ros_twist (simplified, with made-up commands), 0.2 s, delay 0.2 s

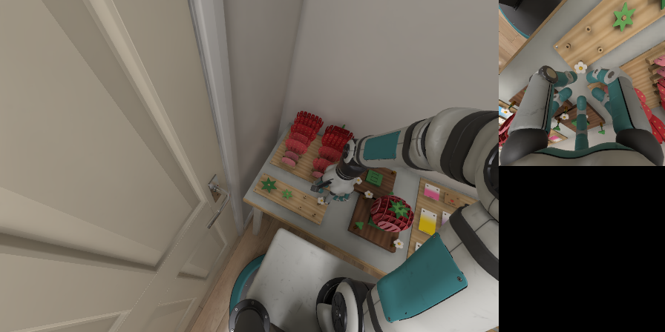R 399 112 126, 0 0 -100, 100 -1 0, 36, tips 0 -26 146, 25 -8 146, 15 21 146, -15 21 146, -24 -8 146. Base. Camera -1 220 831, 44 24 -87, 48 -88 0

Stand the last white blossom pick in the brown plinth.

twist: {linear: {x: -0.001, y: 0.003, z: -0.019}, angular: {x: -0.01, y: -0.01, z: 0.00}}
gripper: {position: 0.036}
thumb: {thumb_x: 0.000, thumb_y: 0.000, thumb_z: 0.000}
index: {index_x: 0.000, index_y: 0.000, index_z: 0.000}
middle: {middle_x: 0.000, middle_y: 0.000, middle_z: 0.000}
ring: {ring_x: 0.000, ring_y: 0.000, ring_z: 0.000}
little: {little_x: 0.000, little_y: 0.000, little_z: 0.000}
cmd_vel: {linear: {x: 0.000, y: 0.000}, angular: {z: 0.00}}
